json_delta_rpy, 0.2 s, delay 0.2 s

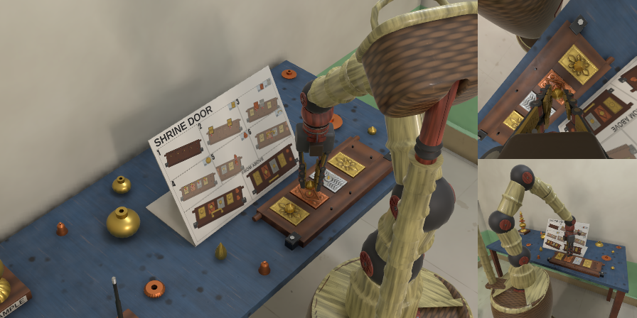R 340 -246 75, 0 1 -100, 84 55 0, 24. Base. Camera -198 1003 1422, 38 -62 -69, -85 -52 1

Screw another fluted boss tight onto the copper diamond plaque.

{"arm": {"position": {"x": -0.4, "y": 0.3, "z": -0.9}, "grip": 0.11}}
